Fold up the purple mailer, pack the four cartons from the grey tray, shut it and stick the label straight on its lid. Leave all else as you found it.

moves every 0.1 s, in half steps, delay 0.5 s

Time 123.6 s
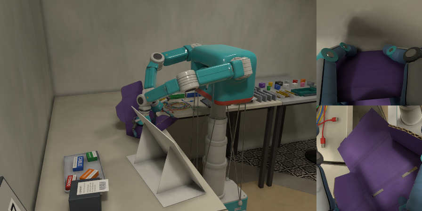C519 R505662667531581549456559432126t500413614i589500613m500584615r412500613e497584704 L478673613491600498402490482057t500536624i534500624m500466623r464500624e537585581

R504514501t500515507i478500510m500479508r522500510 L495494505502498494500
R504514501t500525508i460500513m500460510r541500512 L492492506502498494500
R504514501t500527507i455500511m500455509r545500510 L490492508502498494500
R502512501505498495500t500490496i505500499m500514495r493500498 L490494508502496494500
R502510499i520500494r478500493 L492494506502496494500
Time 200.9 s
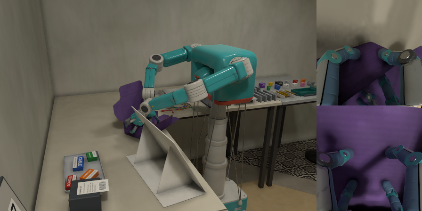C519 R486672640500600498522498403066t500460623i541500623m500540623r461500623e496587706 L462664622451576542413458477059t500527622i527500623m500455624r481500625e545593568

Ri509500501 Li495500498m500516499r518500491
Li495500497
Rm500517501r496500500
Lt500498498i495500497
Rm500516501 Lt500499496
Lt500499495i494500498
hold
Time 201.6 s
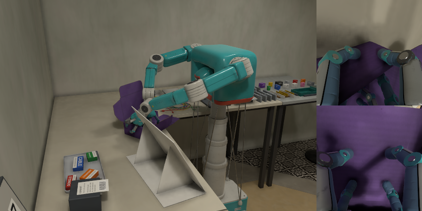C519 R486672640500600498522498403068t500460623i540500623m500541623r461500623e496587706 L462664622451576542413457477058t500526625i527500624m500455625r482500625e546593568

Rm500515501
Lt500499503i500500501r502500499
Rr498500501 Lt500499505m500512498r504500498
Rm500514501 Lt500496506i498500502r505500497
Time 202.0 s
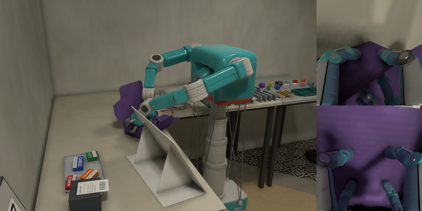C519 R486672640500600498522498403068t500460623i540500623m500541623r459500623e496587706 L462664622451576543413457477057t500527623i527500622m500456625r482500624e546593568

L495500495498500499500t500497504i497500501r507500496
Lt500496501i495500500r509500495
Rm500513501r499500501 Lt500497497i495500499r510500495
Lt500498496i496500498m500508499r508500496
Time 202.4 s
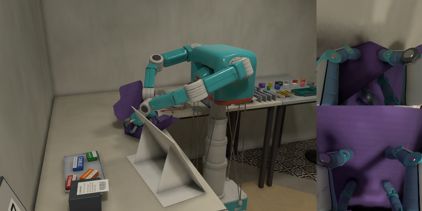C519 R486672640500600498522498403068t500460623i540500623m500541623r459500623e496587706 L462664622451576543413457476054t500527622i528500623m500460625r483500624e545593568

Lt500499500i499500500m500502500r502500499
Lt500501502i502500500m500499500r499500500
Rm500512502 Lt500502502i503500500m500497500r497500500
Lt500504500i504500500m500496500r496500500
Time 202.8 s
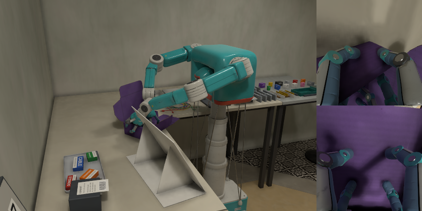C519 R486672640500600498522498403068t500460623i540500623m500541623r459500623e496587706 L462664622452577542412458476052t500526627i527500625m500461625r483500623e545593569

Lt500505499i505500500m500495500r494500500
Rm500511501r500500501 Lt500512497i511500499m500488499r484500500
Rr500500501 Lt500516497i517500499m500478498r478500500
Rr500500501 Lt500520497i522500499m500469495r473500500
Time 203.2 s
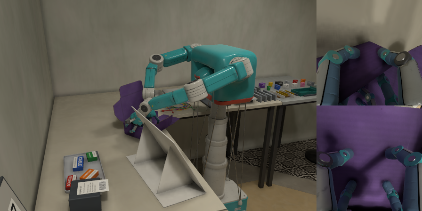C519 R486672640500600498523498403068t500460623i540500623m500541623r459500623e496587706 L461664622452577542412458476055t500528627i529500624m500459625r482500623e545593569

Ri508500500m500510501r501500500 Lt500516498i519500499m500468493r477500499
Li510500499m500476493r485500499
Rm500510502 Lt500504500i503500500m500486495
Rm500509502 Lt500501500m500496498r497500500
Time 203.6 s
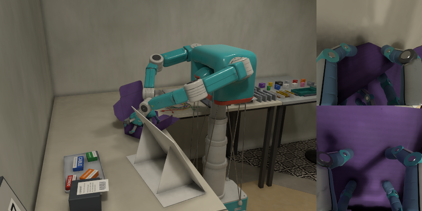C519 R486672640500600498523498403067t500460623i540500623m500541623r459500623e496587706 L461664622451577542413458476071t500536625i536500624m500452624r472500623e545593569

Ri507500501 Li499500500m500502501
Ri506500501 Lm500506503
Lm500508504
Ri505500502m500508503 Lm500509504
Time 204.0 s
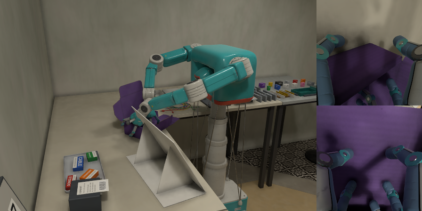C519 R486672640500600498523498403068t500460623i541500623m500541623r459500623e496587706 L461664622451577542413457477126t500554623i555500623m500415617r447500623e545593569

Lm500509504
Rr502500501 Lm500509504
Ri504500501m500508502r502500500 L499494498m500508504
Ri504500501 L499488498m500507503
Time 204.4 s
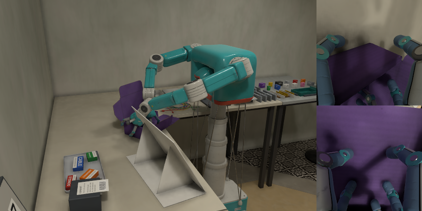C519 R486672640500600498523498403067t500460623i542500623m500541623r459500623e496587706 L461664622452577542413458477122t500555623i554500623m500419619r446500623e545593569

Rm500507502 L499484498m500506502e497482497
Ri503500501 L499480498m500505501
L499476498
Ri502500501 L499476498
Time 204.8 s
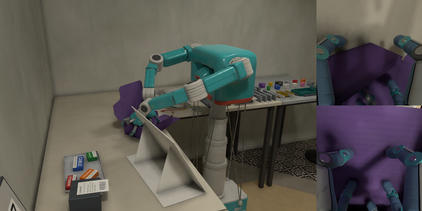C519 R486672640500600497523497403067t500460623i542500623m500541623r460500623e496587707 L461664622452577542413458477114t500555623i554500623m500427623r446500623e545593569

Rm500506502r502500500 L500484500
Lm500501500
Ri501500501
Lm500499500
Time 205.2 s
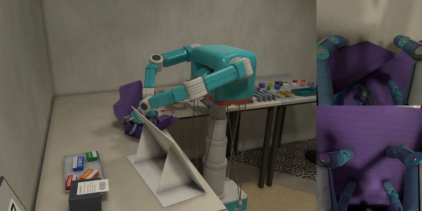C519 R486672640500600497523497403067t500460623i542500623m500541623r460500623e496587707 L461661622451577542413458476111t500554623i554500623m500430624r446500623e545590568

hold
Ri500500501m500505501 Lm500498500
Rr503500500
Lm500498499
Ri499500501 Lm500498499
Rm500504502
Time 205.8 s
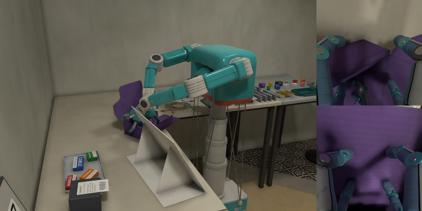C519 R486672640500600497523497403067t500460623i541500623m500541623r460500623e496587707 L461658622451577542413457477110t500554623i554500623m500431624r446500623e545588567

hold
Ri498500501
Lm500499500
Ri498500500m500503502
Ri497500500
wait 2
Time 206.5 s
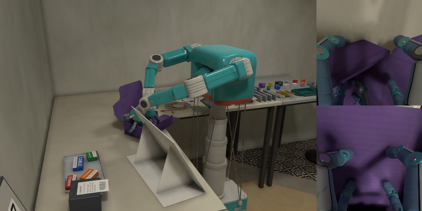C519 R486672640500600498523498403067t500460623i541500623m500541623r460500623e496587706 L461658622452577542413458477111t500554623i554500623m500430623r446500623e545588567

Rm500503502
Ri496500501
Rr504500501
Rm500502502 Lm500500499
hold
Ri495500500
Rr504500500
hold
Ri495500500 Lm500500501
Ri495500500m500502501
hold
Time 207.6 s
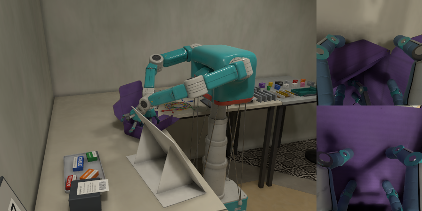C519 R486672640500600498523498403067t500460623i541500623m500540623r460500624e496587706 L461658622451577542413457477112t500554623i554500623m500429622r446500623e545588567

hold
Ri494500500 Lm500501500
Rr503500500
hold
Rm500501502
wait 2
Ri494500500
Rr503500500
Ri494500500
hold
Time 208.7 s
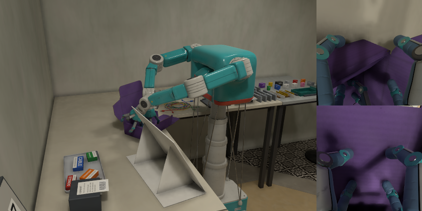C519 R486672640500600498522498403066t500460623i540500623m500540623r460500623e496587706 L461658622452577542413458477112t500554623i554500623m500429623r446500623e545588567

Ri494500500
hold
Ri494500500 L501494498498500499500t500498500i496500500m500506500r505500500
L505476495495500495500
L509462490491498489500i496500500m500505500r505500500
Ri494500500 L511456489487498486500i495500500m500505500r505500500
L513460489486500484500m500505500r505500500
Rr502500500 L515468490486500484500t500499500i495500500m500505500r505500500
L515474490484498483500t500498500i495500500m500505500r505500500
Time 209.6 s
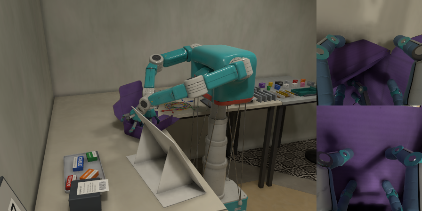C519 R486672640500600497522498403066t500460623i540500623m500540623r461500623e496587706 L462657621452578541412458477108t500554623i552500623m500432623r448500623e545585567

L514482487484498481500t500497500i495500500m500505500r505500500
L513488489484500481500t500497500i495500500m500505500r505500500e489476518
L513492489484500481500t500497500i495500500m500505500r505500500e487476523
L513494489484500481500t500497500i495500500m500505500r505500500
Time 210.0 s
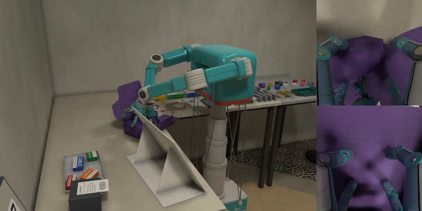C519 R486672640500600497522498403066t500460623i540500623m500540623r461500623e496587706 L465649619460586533408465480100t500553623i547500623m500439623r453500623e544576567

L513500489484500481500t500496500i495500500m500505500r505500500
L513500489484500481500t500496500i495500500m500505500r505500500
Rr501500501 L513502489485500479500t500495500i495500500m500505500r505500500
L513504489485500479500t500495500i495500500m500505500r505500500
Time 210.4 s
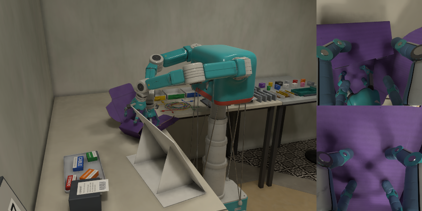C519 R486672640500600497522497403066t500460623i539500623m500539623r461500623e496587706 L468645616472594521405476482092t500550623i542500623m500444623r459500623e542570571

Ri495500501 L511506489484500481500t500495500i494500500m500505500r505500500
L511506491488500484500t500495500i494500500m500505500r505500500
Ri496500501 L505504495494500490500t500495500i494500500m500505500r505500500
Rm500503501 L501500498t500495500i494500500m500505500r505500500
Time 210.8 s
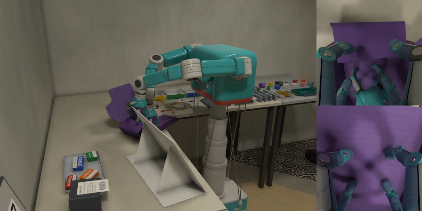C519 R486672640500600497522497403066t500460623i539500623m500539623r461500623e496587706 L472645613486599510402488484082t500545623i537500623m500450623r464500623e539569576

Lt500495500i494500500m500505500r505500500
Ri496500500 Lt500495500i494500500m500505500r505500500
Rr500500501 Lt500495500i494500500m500505500r505500500
Ri497500500r500500501 Lt500495500i494500500m500505500r505500500
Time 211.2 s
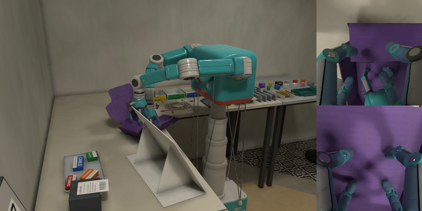C519 R486672640500600498522498403066t500460623i539500623m500539623r461500623e496587706 L475647611499600500401499485070t500539623i530500623m500455623r470500623e537570581

Rr500500501 Lt500495500i494500500m500505500r505500500
Rr500500501 Lt500495500i494500500m500505500r505500500
Rr500500501 Lt500495500i494500499m500505500r505500500
Rr500500501 Lt500495500i494500499m500505500r505500500
